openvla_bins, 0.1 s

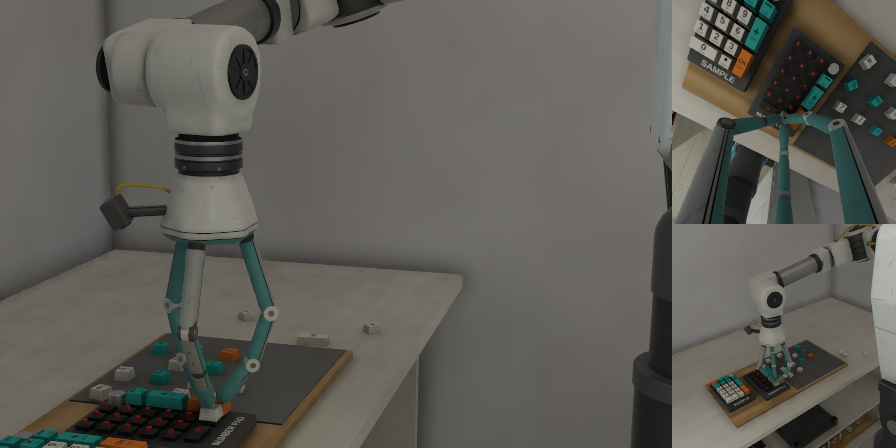R -114 153 974, -1 98 20, 23 -19 95, 8, tips 0 -11 199, 8 5 199, -9 5 199. Base. Camera 399, 1 -98 -20

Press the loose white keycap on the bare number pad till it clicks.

128 132 128 128 128 128 0 128 129 128 127 128 128 129 128 128 128 128 128
